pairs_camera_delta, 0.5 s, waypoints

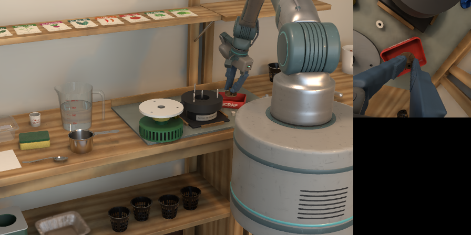R 199 -114 2208, -17 81 56, -63 -53 57, 15. Base. Camera 867, 2 -91 -41

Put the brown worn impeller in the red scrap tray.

position x=+2 y=+26 z=+12 grip=-6 | base forward=+0 left=+0 turn_left=+0.0
